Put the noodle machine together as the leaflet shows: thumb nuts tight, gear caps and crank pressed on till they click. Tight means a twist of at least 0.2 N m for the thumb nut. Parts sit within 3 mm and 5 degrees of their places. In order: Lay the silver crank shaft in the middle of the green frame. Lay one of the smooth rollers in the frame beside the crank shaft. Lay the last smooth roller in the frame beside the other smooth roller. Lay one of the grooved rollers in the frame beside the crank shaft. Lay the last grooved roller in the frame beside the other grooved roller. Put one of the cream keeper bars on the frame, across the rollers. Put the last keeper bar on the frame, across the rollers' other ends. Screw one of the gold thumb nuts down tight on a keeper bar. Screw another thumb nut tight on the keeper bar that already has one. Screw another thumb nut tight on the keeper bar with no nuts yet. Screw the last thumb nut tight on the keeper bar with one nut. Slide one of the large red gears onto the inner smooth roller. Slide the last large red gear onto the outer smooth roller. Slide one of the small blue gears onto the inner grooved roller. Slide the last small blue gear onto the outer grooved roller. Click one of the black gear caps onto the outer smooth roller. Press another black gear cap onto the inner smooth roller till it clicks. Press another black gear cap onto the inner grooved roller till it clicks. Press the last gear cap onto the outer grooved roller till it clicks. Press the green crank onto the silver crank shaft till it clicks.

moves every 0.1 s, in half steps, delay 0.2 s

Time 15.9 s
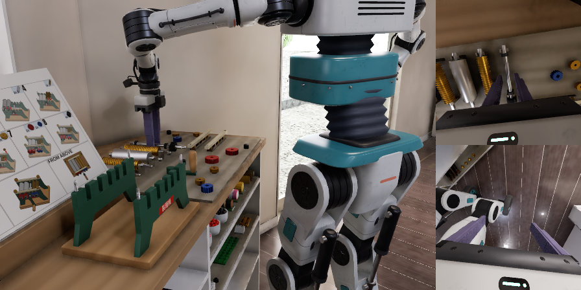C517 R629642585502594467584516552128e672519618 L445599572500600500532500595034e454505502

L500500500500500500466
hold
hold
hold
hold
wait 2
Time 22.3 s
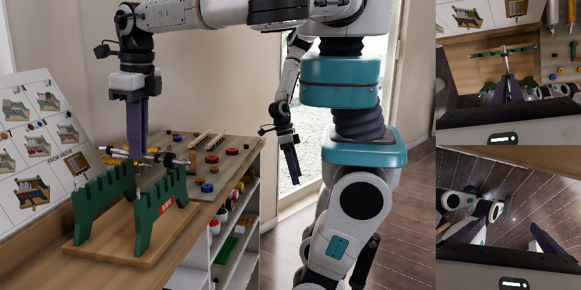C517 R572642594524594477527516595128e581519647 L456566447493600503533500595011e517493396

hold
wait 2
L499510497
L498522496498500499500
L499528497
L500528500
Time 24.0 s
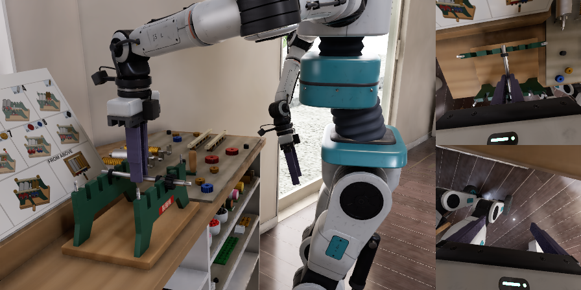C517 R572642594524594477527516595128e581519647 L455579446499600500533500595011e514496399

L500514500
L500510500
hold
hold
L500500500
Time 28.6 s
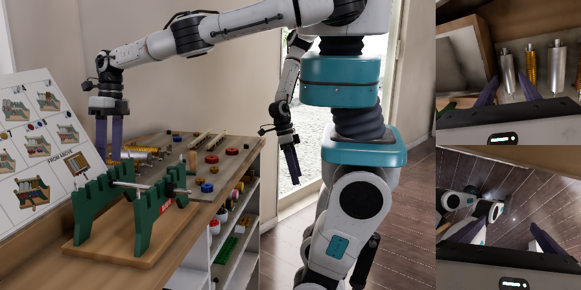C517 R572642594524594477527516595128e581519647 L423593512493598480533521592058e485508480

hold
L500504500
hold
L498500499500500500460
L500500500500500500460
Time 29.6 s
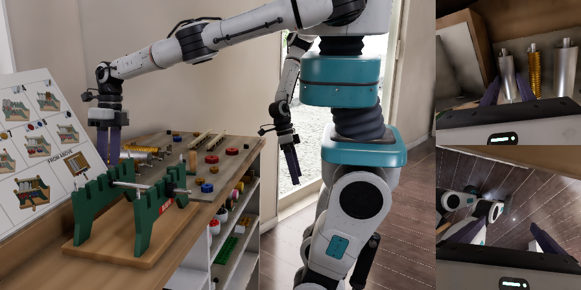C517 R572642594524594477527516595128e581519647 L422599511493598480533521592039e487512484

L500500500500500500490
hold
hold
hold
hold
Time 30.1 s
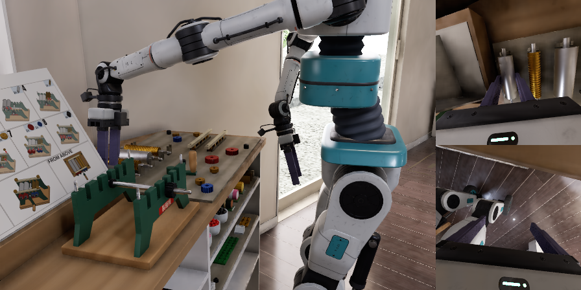C517 R572642594524594477527516595128e581519647 L422599511493598480533521592039e487512484

L500474500
L502444501
L508412498505500496500e476450435
L524394497510502492500
L543396483515502488500
L558408472520504485500
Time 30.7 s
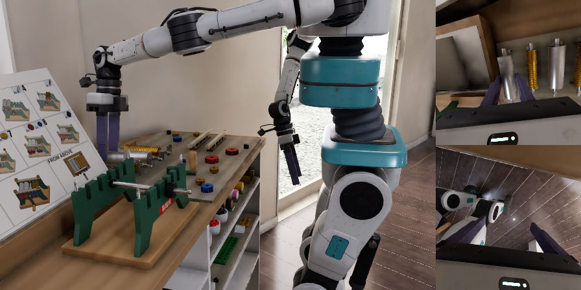C517 R572642594524594477527516595128e581519647 L424583510495599484534517593039e482503471

L563424453521502483500
L562434441523500484500e520482378
L558448426522500489500e533486373
L550458415522500493500e542486377
L540468409521500495500
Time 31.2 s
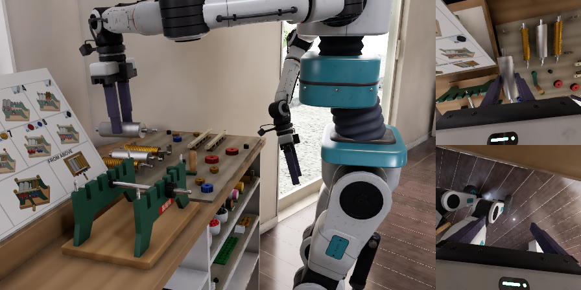C517 R572642594524594477527517595128e581519647 L439565499506600502536496593039e483497444

L532474403518498498500
L524480400519498501500
L521488398518498502500
L515496396515496503500
L510502396514496505500e570488439
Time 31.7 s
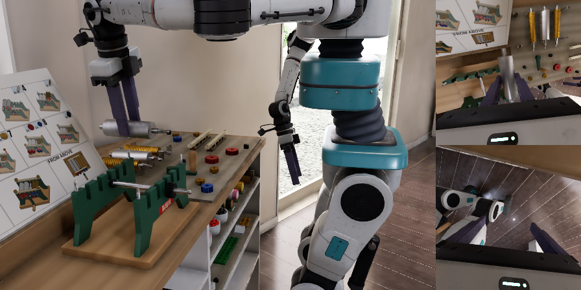C517 R572642594524594477527516595128e582520648 L448559469507597522535477591039e503496408

L509508397511498505500
L507512401511498505500
L507512422509498501500
L504508447504500501500
L502504472502500501500
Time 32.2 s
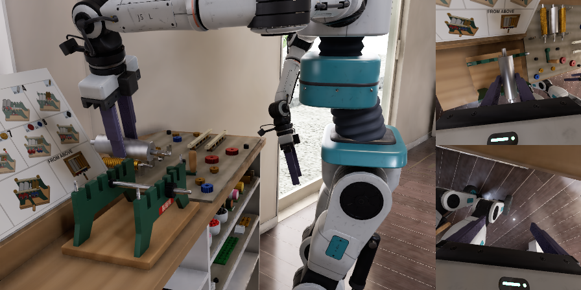C517 R572642594524594477527516595128e581519647 L450562444503594533534468589039e517494396

L502500487
hold
hold
L500496500503500499500
hold
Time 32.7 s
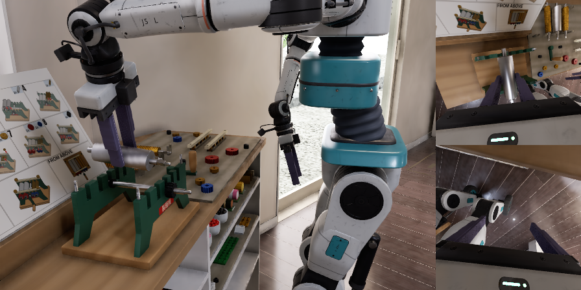C517 R572642594524594477527516595128e581519647 L451563439503594534534467588039e521493394

hold
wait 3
L502494501
hold
hold
hold
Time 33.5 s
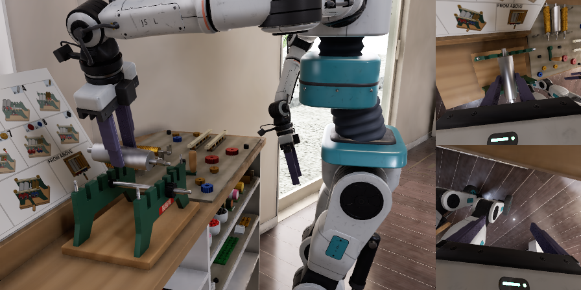C517 R572642594524594477527516595128e581519647 L451563439503594535534466588039e521493394

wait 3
L499506502
L499516502500502500500
L500524500
L499526497
L501522498
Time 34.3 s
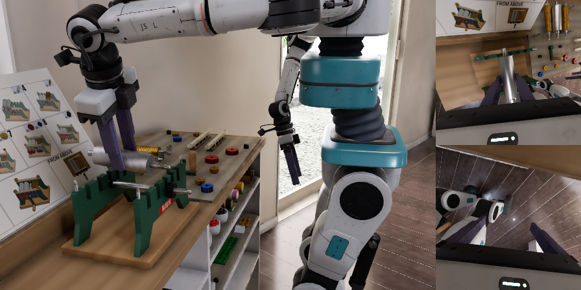C517 R572642594524594477527516595128e581519647 L450566439504594535534466587039e520494394

L502516501
L504510501
L507506497
L504506498498500496500
L500512500497500493500
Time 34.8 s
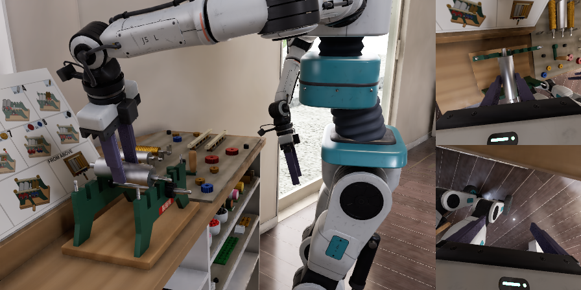C517 R572642594524594477527516595128e581519647 L451572439504594535534466588039e520495395

L500520500498500489500
L497522501496500488500
L497528501
L500532500
L501526498
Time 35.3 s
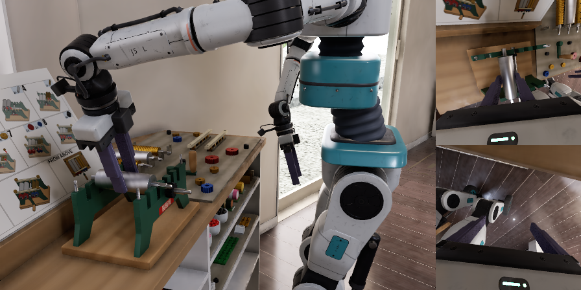C517 R572642594524594477527516595128e581519647 L451578439511594532532466589039e515498398

L499512502
L499502502
hold
hold
L500500500500500500510
L500500500500500500505
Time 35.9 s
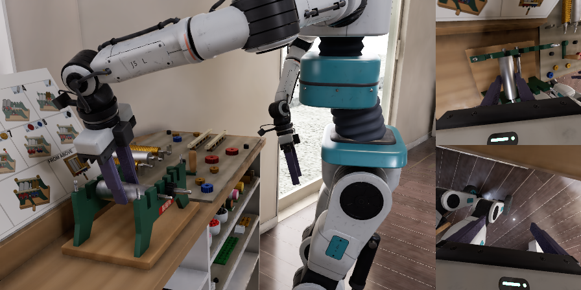C517 R572642594524594477527516595128e581519647 L451583439511594532532466589039e513500399

hold
hold
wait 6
L501502498
hold
hold
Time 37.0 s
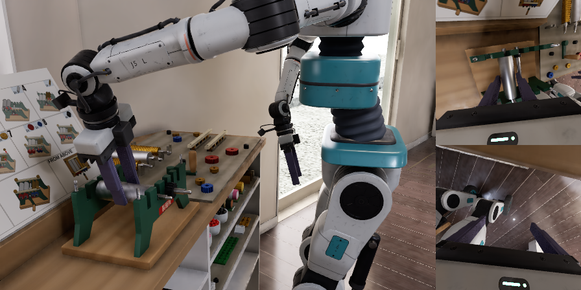C517 R572642594524594477527516595128e581519647 L451583439511594532532466589044e513500399

hold
L497478493
L493454488500500500514
L484434502494498501500
L478428526492498502500
L473440554491498503500e470484519
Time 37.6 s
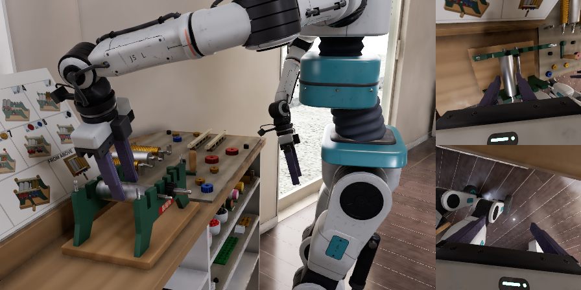C517 R572642594524594477527516595128e581519647 L450576437511594532531467589046e514498399

L471460575489496502500
L472476587489496502500
L473488593491498503500
L475496594492498504500
L478502596493498503500
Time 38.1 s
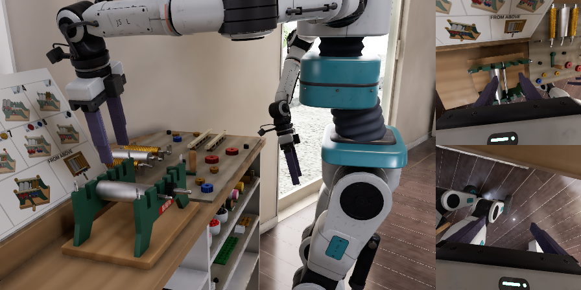C517 R572642594524594477527516595128e581519647 L443564453508597523529475592058e506496405

L481510596492498502500
L482516594491496503500
L483520593492496504500
L483522593492496504500e462506574
L486528592491496503500e465506580
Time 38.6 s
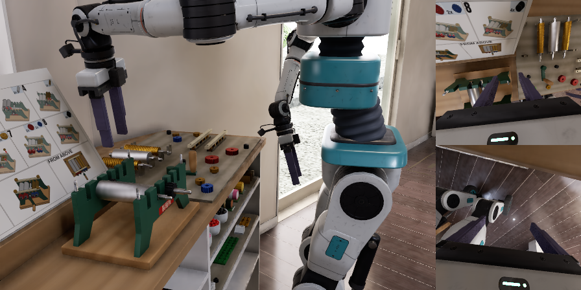C517 R572642594524594477527516595128e581519647 L437566479505599515528484595058e492498422

L486532592491498503500e467506589
L487534590492498504500
L488532589493496503500
L489536587492496502500
L489534587492498504500
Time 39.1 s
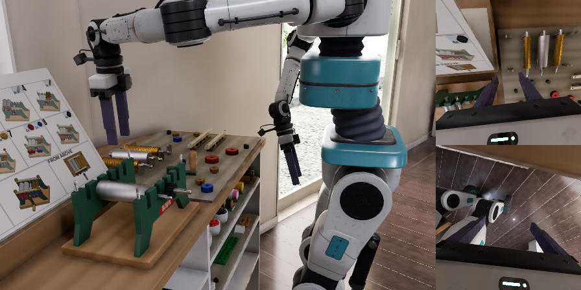C517 R572642594524594477527516595128e581519647 L433575507502600506525494597058e482501451

L492526569495498504500
L494518549496498502500
L496510524
hold
L498500499
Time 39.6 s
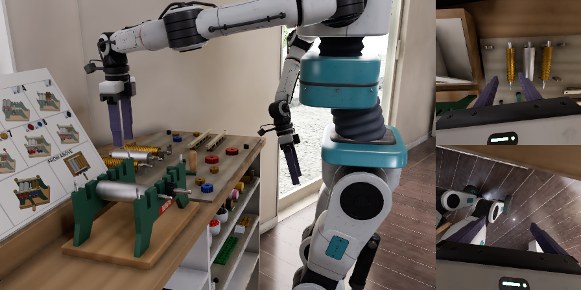C517 R572642594524594477527516595128e581519647 L431582526501600500522500597058e482504472

hold
B500500498
B500500489
B500500474
L501500503 B500500463
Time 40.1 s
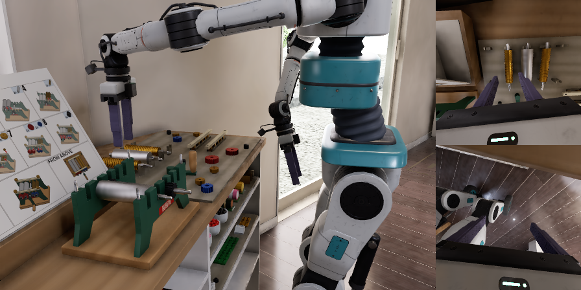C517 R572642594524594477527516595128e582519647 L431582526500600500523500597058e482504472

R502500501 L501500506 B500500464
B500500477
L499500497
R498500499 L499500494
hold
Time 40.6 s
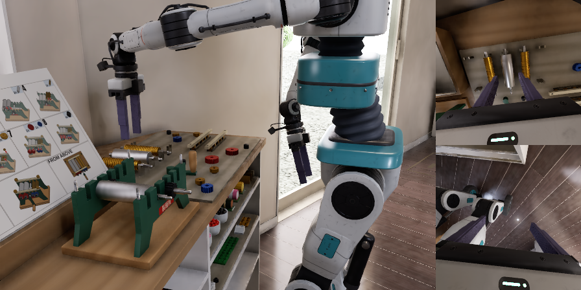C517 R581642595521594474537517591128e596519647 L433582544500600500533500594058e478504485

hold
hold
L500500500
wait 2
L500522500
L500546500
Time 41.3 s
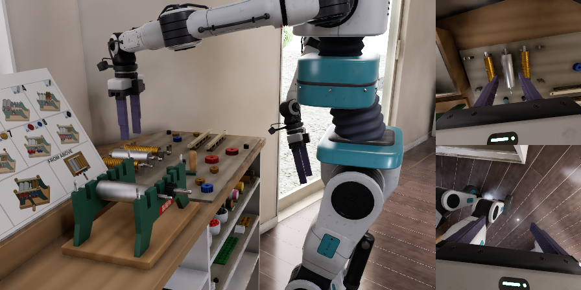C517 R580642595521594474537516591128e596519647 L433582543500600500533500594058e478504484

L500562500
L498564499
L500552500
L500536500
L500518500
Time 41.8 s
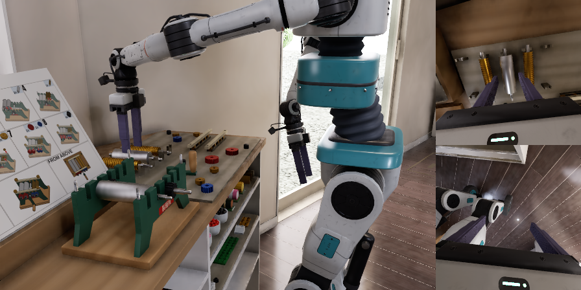C517 R580642595521594474537516591128e596519647 L433596543500600500533500594058e481512488

hold
hold
L500500500500500500460
L500500500500500500460
L500500500500500500460
hold
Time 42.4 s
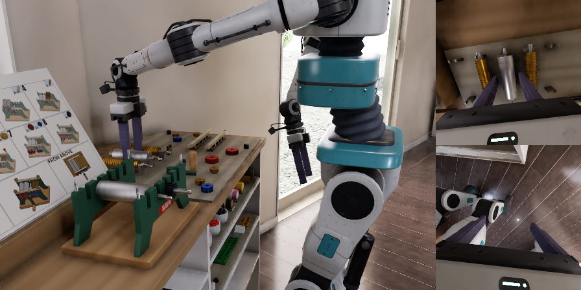C517 R580642595521594474537516591128e596519647 L433599543500600500533500594058e481513488

L500500500500500500460
L500500500500500500490
L500500500500500500490
L500500500500500500490
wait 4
L500474500
L500446500
L500416493508500498500e475456447
